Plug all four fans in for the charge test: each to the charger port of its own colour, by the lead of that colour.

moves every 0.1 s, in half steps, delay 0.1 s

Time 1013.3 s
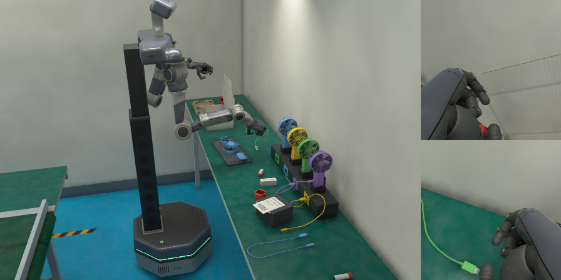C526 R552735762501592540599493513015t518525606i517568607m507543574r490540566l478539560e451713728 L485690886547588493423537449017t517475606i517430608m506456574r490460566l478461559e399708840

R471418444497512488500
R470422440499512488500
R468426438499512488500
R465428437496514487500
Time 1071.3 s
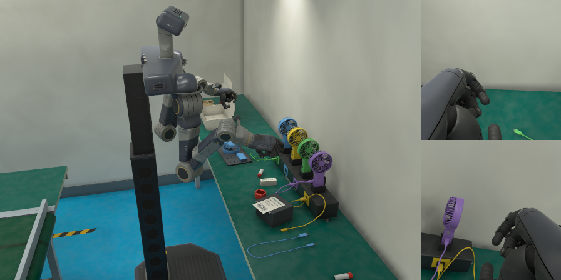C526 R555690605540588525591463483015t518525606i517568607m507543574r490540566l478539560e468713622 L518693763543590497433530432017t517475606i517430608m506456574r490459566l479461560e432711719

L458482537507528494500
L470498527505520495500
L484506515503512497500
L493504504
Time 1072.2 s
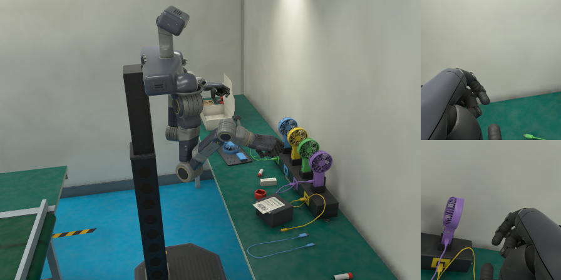C526 R555690605540588525591463483015t518525606i517568607m507543574r490540566l478539560e468713622 L509690772546588493422537449017t517475606i517430608m506456574r490459566l479461560e445713718

L498500499
hold
hold
hold
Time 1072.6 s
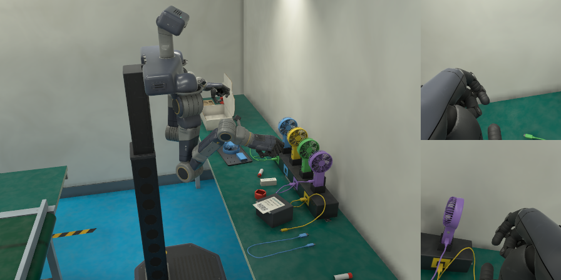C526 R555690605540588525591463483015t518525606i517568607m507543574r490540566l478539560e468713622 L509690772546588493422537449017t517475606i517430608m506456574r490459566l479461560e445713718

B500503500
L498500499 B500511500
B499522500
L496502507498500501500 B499534500
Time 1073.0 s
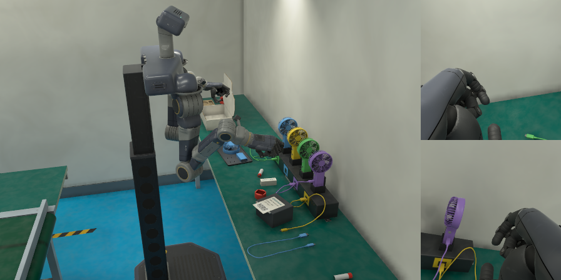C526 R554690607540588525591463483015t518525606i517568607m507543574r490540566l478539560e467713623 L509689773546588493422537450017t517475606i517430608m506456574r490459566l479461560e444713720

B499543501
B499551501
B498557501
B498561501
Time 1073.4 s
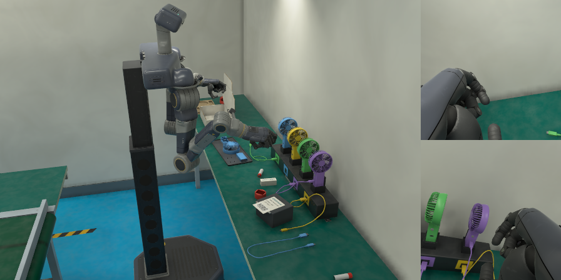C526 R550690628540588525591463484015t518525606i517568607m507543574r490540566l478539560e463713641 L504690794546588493422536449017t517475606i517430608m506456574r490459566l479461560e441713737

B498563501
B498563501
B498561501
B499557501
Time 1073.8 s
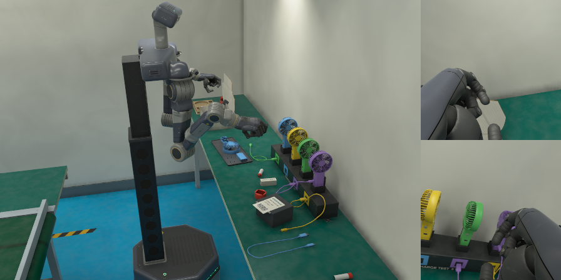C526 R543690658540588525592463484015t518525606i517568607m507543574r490540566l478539560e456713674 L496690825546588493422536449017t517475606i517430608m506456574r490459566l479461560e432713771

B499552500
B499544500
B499535500
B499525501
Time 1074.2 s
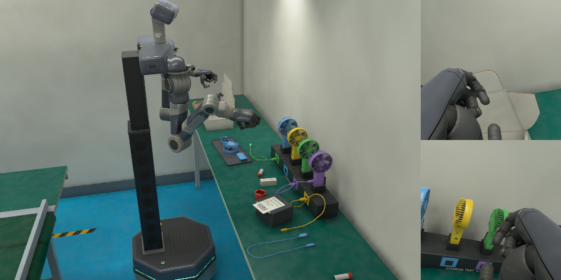C526 R538689679540588524592463484015t518525606i517568607m507543574r490540566l478539560e451713694 L492690845546588492422536449017t517475606i517430608m506456574r490459566l479461560e428713790

B499515500
hold
hold
hold
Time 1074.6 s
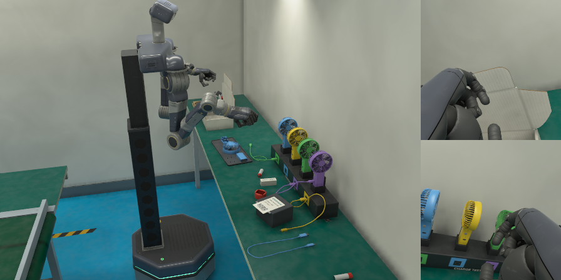C526 R537690682540588525591463484015t518525606i517568607m507543574r490540566l478539560e450713698 L491690848546588493422536449017t517475606i517430608m506456574r490459566l479461560e427713794

hold
hold
hold
hold
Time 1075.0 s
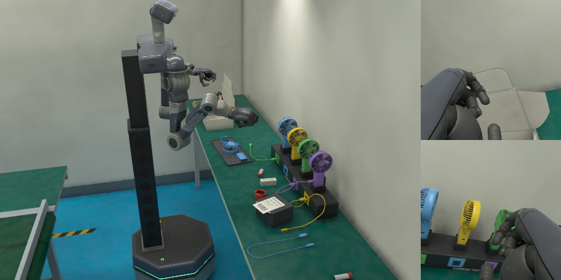C526 R537690681540588525592463484015t518525606i517568607m507543574r490540566l478539560e450713697 L491690847546588493422536449017t517475606i517430608m506456574r490459566l479461560e427713794

hold
hold
R495504526t500501500
R493510556501500502500t500504499i501497499m500500499r500500499l501501499
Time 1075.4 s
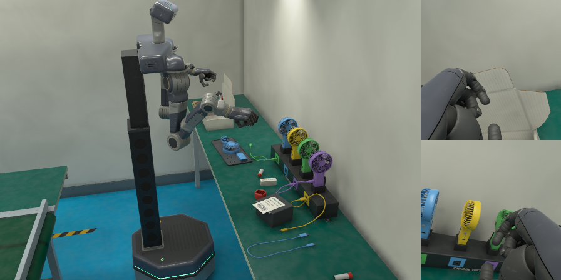C526 R537690682540588525592463484015t517525606i517568607m507543574r490540566l478539560e450713697 L491690847546588493422536449017t517475606i517430608m506456574r490459566l479461560e427713794

R495520585504498505500t500502500i500499500r499500500l501500500
R499532604505496509500t500505498i501495498m500500498r500500498l500500498
R502542610505496511500t500500501i500499501m500500501r500500501l500500501
R507548604507496510500t500503499i501496499m499500500r500500499l500500499
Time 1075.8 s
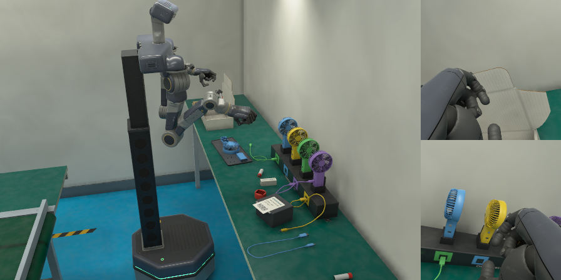C526 R537696702535590528594468485010t518529605i518565606m507543573r490540565l479539559e442712706 L491690848546588493422536449017t517475606i517430608m506456574r490459566l479461560e427713794

R510552601507496510500t500498501i500501501m499500501r500500501l500500501
R510556601508496512500e485496498
R511558599508496512500t500498501i499502501e500502492
R513560596506496513500e513506480
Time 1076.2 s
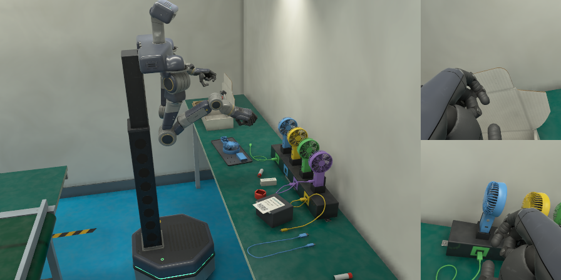C526 R539708725525591534597478486011t518528606i518565607m506543574r490540566l478539560e436710707 L491690848546588493422536449017t517475606i517430608m506456574r490459566l479461560e427713794

R514564594506496513500e528510467
R516566591508496512500
R515570589508496512500
R514574585508496512500
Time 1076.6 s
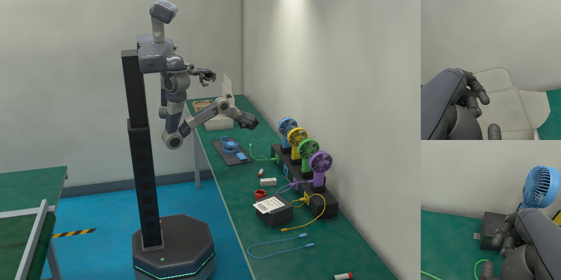C526 R543725748514591539599489489011t518528607i517566608m506543574r490540566l478539560e446713697 L491690848546588493422536449017t517475606i517430608m506456574r490459566l479461560e427713794

R513580582508498512500
R513582575505498511500
R511578559505498509500
R508570541506498507500
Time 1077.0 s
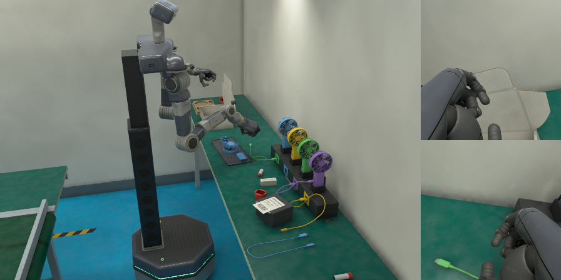C526 R545741763507591542600497491011t518528607i517566608m506543574r490540566l478539560e461712687 L491690848546588493422536449017t517475606i517430608m506456574r490459566l479461560e427713794

R505556524
R501540510
R499520502
R498506501
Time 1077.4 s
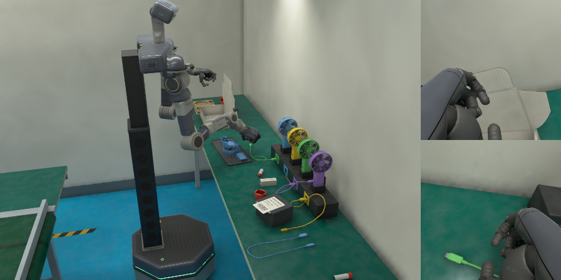C526 R546752768504590544600499491011t518528607i517566608m506543574r490540566l478539560e467711687 L491690848546588493422536449017t517475606i517430608m506456574r490459566l479461560e427713794

hold
hold
R500506508t500501500
R499514519501500502500t500504499i500496499m500500499r500500499l501500499
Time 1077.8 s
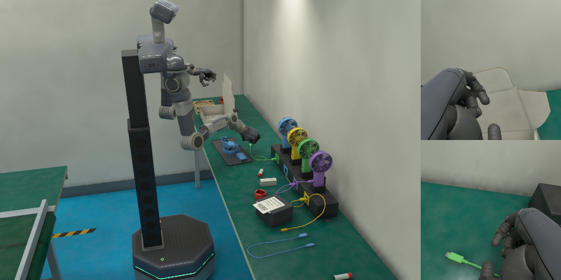C526 R546752769504590544600500491011t518528607i517566608m506543574r490540566l478539560e467711687 L491690848546588493422536449017t517475606i517430608m506456574r490459566l479461560e427713794

R500524529t500501500i500499500m501500500r500501500l501500500
R502532535t500505498i501495498m500500499r500500499l500500499
R502536535500498500500t500499500i500500501m500501501r500500501l500500501
R501538531i500501501
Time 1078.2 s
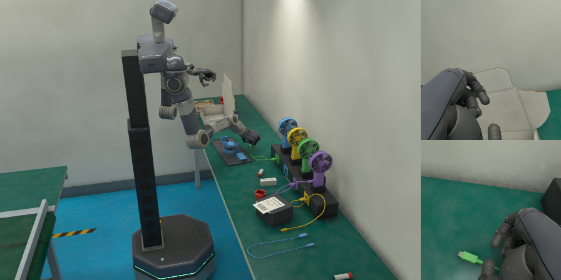C526 R547759776503590544600501491006t518531605i518563607m506543573r490540565l479539559e474710689 L491690848546588493422536449017t517475606i517430608m506456574r490459566l479461560e427713794

R500534521t500498501
R499528513e521494509
R499522504
R498516501
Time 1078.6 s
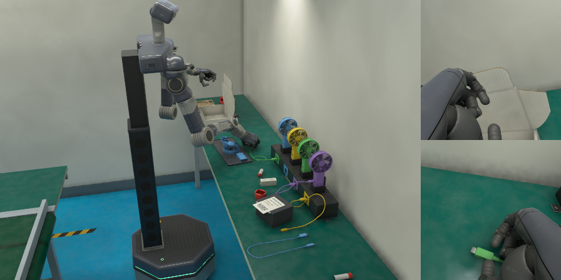C526 R547767780503590544600501492009t518530606i518565608m506544574r490540566l479539560e480708692 L491690848546588493422536449017t517475606i517430608m506456574r490459566l479461560e427713794

R498512499
R498512499
R498514499
Rt500504501i500496501
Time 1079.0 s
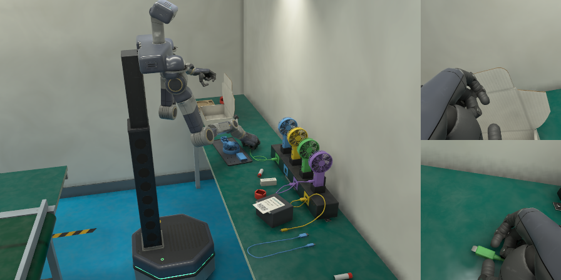C526 R547767780504589544600500492009t518530606i518564607m506544574r490540566l479539560e480708692 L490690847546588493422537449017t517475606i517430608m506456574r490459566l479461560e427713794

hold
Rt499504501i500496501
Rt499503500i500496500
Ri500496500
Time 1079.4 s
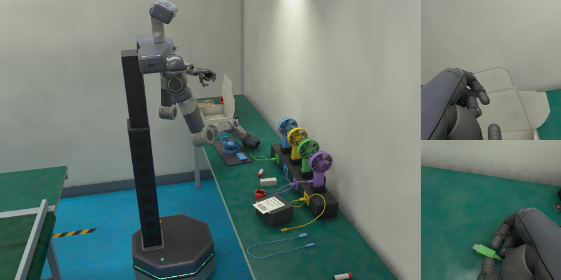C526 R548767780504589545600500492005t519533606i518561607m506544574r490540566l479539560e480708692 L491690847546588493422536449017t517475606i517430608m506456574r490459566l479461560e427713794

Ri500496501
Rt499499501i500501501
Rt500503499i501497499m500500499r500500498l500500498
Rt500509496i501492496m500500497r500500497
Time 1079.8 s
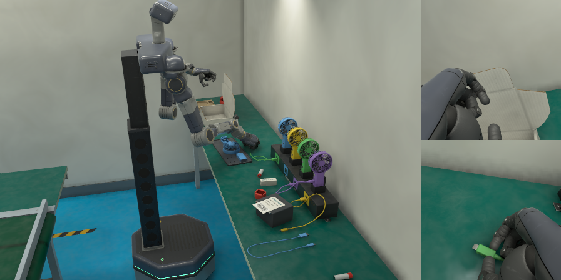C526 R548767780504589545600500492003t519534606i519559607m506544574r490540566l479539560e480708692 L491690848546588493422536449017t517475606i517430608m506456574r490459566l479461560e427713794

Rt500512494i502489494l501500497
R495508497m500500497r500500497l501501497
R495498495t500512494i502488495m500500497r500500497
R495484497m500500497r500500497l500500498
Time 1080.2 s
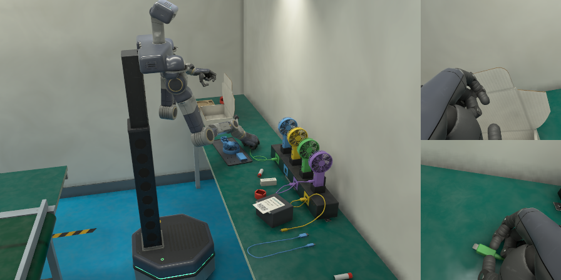C526 R547767780503590544600500492001t519535605i519559606m506544571r490540563l479540556e480708692 L491690848546588493422536449017t517475606i517430608m506456574r490459566l479461560e427713794

R498466499m500500497r500500497l500500498
R498452499t501509496i502491496m500500497l500500498
R498436499t500505498i501495498m500500497r500501497l500501498
R498426499i501495497m500500497l500501498
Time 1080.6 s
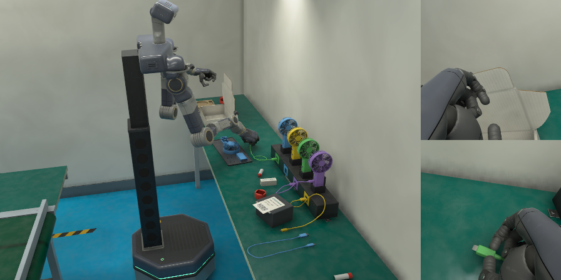C526 R547760780503590544600501492001t518535606i519558608m506544567r491540559l479540554e479708691 L491690848546588493422536449017t517475606i517430608m506456574r490459566l479461560e427713794

R499434498m500500497l500501498e513492494
R499454498r499501498l500501498e515492496
R499476498m500501498
R496492501500500500500r499501499l500501499
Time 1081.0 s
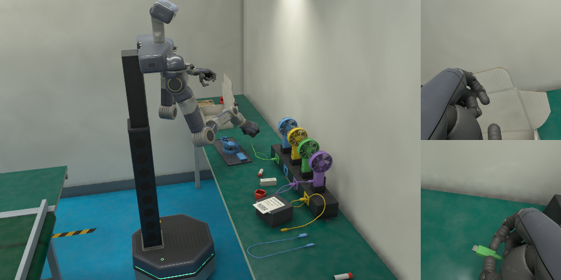C526 R547747780503590544600501492001t518535606i518558608m506544563r490541556l478541551e481707690 L491690848546588493422536449017t517475606i517430608m506456574r490459566l479461560e427713794

R498498499r500502499
hold
R499496496
R499478488500502500500
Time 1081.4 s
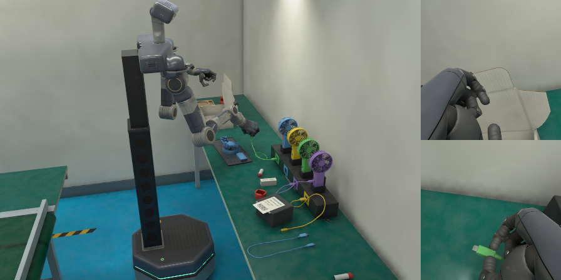C526 R547747780503590544600500492002t518535606i518558608m506545562r490543556l478542551e481707690 L491690848546588493422536449017t517475606i517430608m506456574r490459566l479461560e427713794

R498456478500504500500
R494432464500508500500
R493416452500510500500
R491412446500514500500i501494497e494502487
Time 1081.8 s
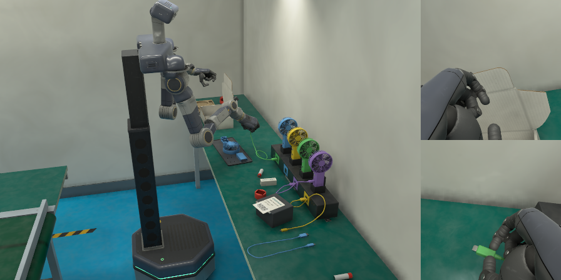C526 R546736774505590544599501487002t518535606i518558608m506545562r490543556l478542551e479708689 L491690848546588493422536449017t517475606i517430608m506456574r490459566l479461560e427713794

R487414441500516500500t501507497i501493496e497500488
R479424435500520500500t501509496i502491495
R473436427498524501500t501510495i502490494
R464452423498528501500t501511494i502489493
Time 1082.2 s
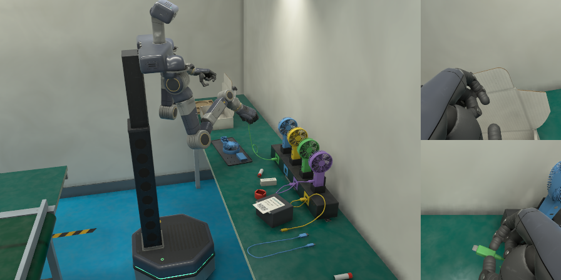C526 R543718761511590543597500474002t518535606i518558608m506545562r490543556l478542551e475709686 L491690848546588493422536449017t517475606i517430608m506456574r490459566l479461560e427713794

R457466421500532500500t502513493i503488492
R459482429500530500500
R464492440498526501500t502513493i501487492
R470496454498520501500
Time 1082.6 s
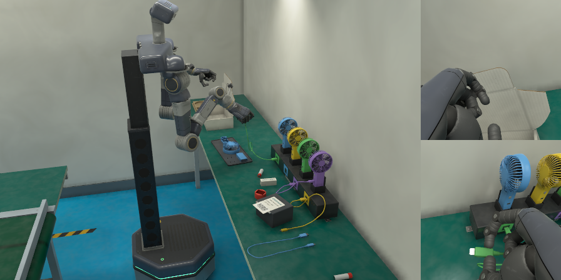C526 R536712745520590539589500454001t517535606i527557607m506545562r490543556l478542551e461712689 L491690848546588493422536449017t517475606i517430608m506456574r490459566l479461560e427713794

R478498467500516500500
R489498482t504512494i497488493
R496500493t503507497i497492496
Rt503506497i497494496
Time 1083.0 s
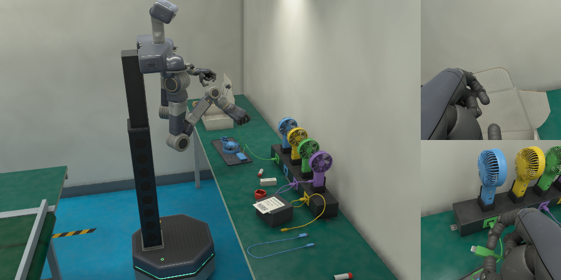C526 R532711739524590537584500446001t518535606i523558608m506545562r490543556l478542551e449713693 L491690848546588493422536449017t517475606i517430608m506456574r490459566l479461560e427713794

Ri497494497
Ri500495497
Ri501495498
hold
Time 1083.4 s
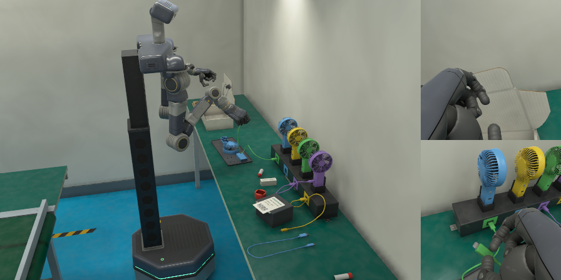C526 R532711739524590537584500446002t520535607i518558607m506545562r490543556l478542551e449713694 L491690848546588493422536449017t517475606i517430608m506456574r490459566l479461560e427713794

hold
hold
hold
hold
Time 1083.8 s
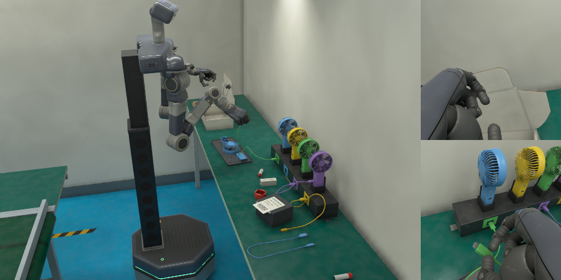C526 R532711739524590537584500446002t520535607i519558608m506545562r490543556l478542551e449713694 L491690848546588493422536449017t517475606i517430608m506456574r490459566l479461560e427713794

hold
hold
hold
hold
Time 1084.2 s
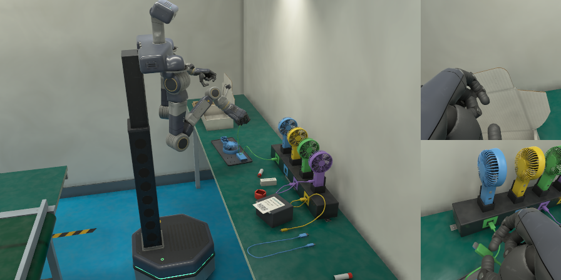C526 R532711739524590537584500446002t520535607i519558608m506545562r490543556l478542551e449713694 L491690848546588493422536449017t517475606i517430608m506456574r490459566l479461560e427713794

hold
hold
hold
R497498490504502499500
R497498482505504496500
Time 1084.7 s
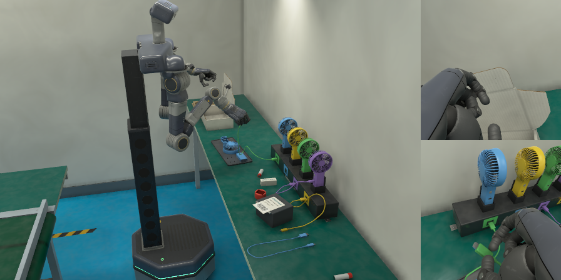C526 R532711739524590537584500446002t520535607i519558608m506545562r490543556l478542551e447713695 L491690848546588493422536449017t517475606i517430608m506456574r490459566l479461560e427713794

R498498471509508493500e427490544
R498498463510510491500e417482553
R498498455510514491500e419476550
R498500449510516491500
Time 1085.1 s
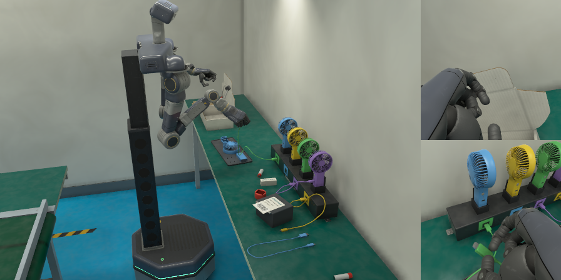C526 R532711733529586541581500441002t520535607i519558608m506545562r490543556l478542551e435711702 L491690848546588493422536449017t517475606i517430608m506456574r490459566l479461560e427713794

R497504445508518491500
R492508444507520494500e455480519
R493508446503522497500e471488502
R493508448502524499500e484492494
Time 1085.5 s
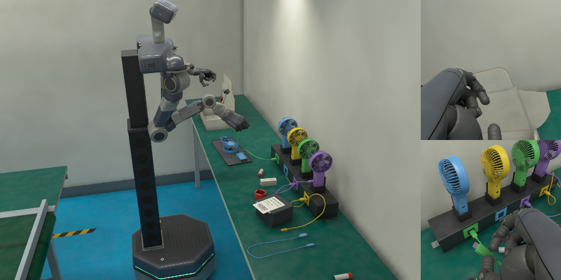C526 R532712720540582541571500430002t520535607i519558608m506545562r490543556l478542551e421705709 L491690848546588493422536449017t517475606i517430608m506456574r490459566l479461560e427713794

R496510449500524500500e490494493
R496512449498524501500e493498498
R495514452498524501500e495500497
R495516452499524502500e500502494
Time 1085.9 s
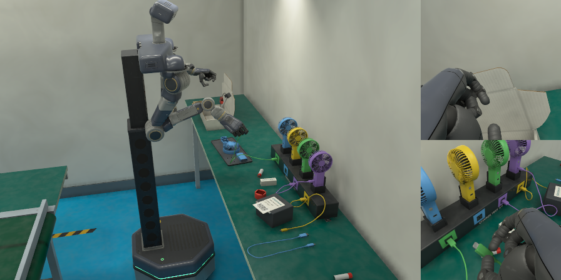C526 R531714709547582533557500418002t520535607i519558608m506545562r490543556l478542551e419704708 L491690848546588493422536449017t517475606i517430608m506456574r490459566l479461560e427713794

R496518451499524502500e503500497
R498518451499524502500
R498518451499524502500
R498520451499522502500e510504499
